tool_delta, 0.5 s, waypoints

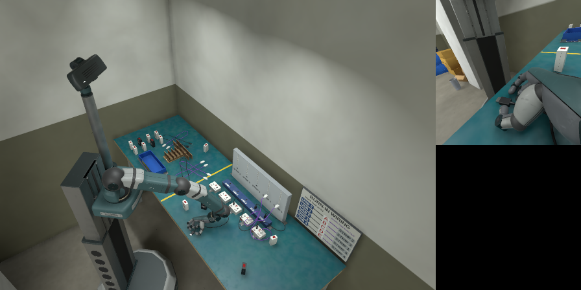R -135 1613 1075, -45 64 -62, -81 0 58, 18, tips 17 23 107, 18 69 107, 6 44 67. Base. Camera 1617, 1 65 76, 100 -1 0

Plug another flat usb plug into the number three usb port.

R501504503500500500501t500499500i499502500m500500507 B500500500
